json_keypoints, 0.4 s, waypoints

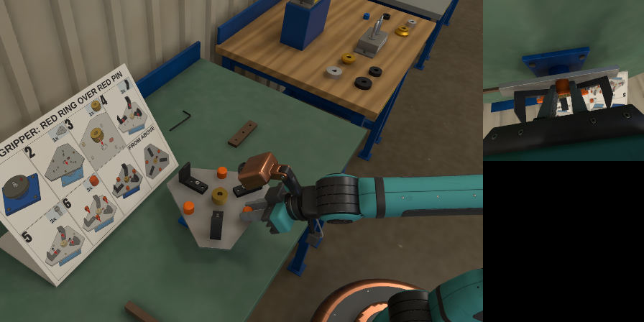R 424 326 86, 65 40 -64, -53 85 0, 23. Base. Camera 4 715 832, 54 -45 -72, -57 -82 8
{"arm": {"points": [345.5, 277.3, 162.3, 435.3, 307.8, 85.7, 412.9, 344.0, 85.7]}, "base": [0.0, 0.0, 0.000]}

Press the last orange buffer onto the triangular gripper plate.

{"arm": {"points": [345.5, 277.4, 162.4, 438.7, 302.4, 85.8, 409.4, 349.7, 85.8]}, "base": [-0.1, -0.2, 0.000]}
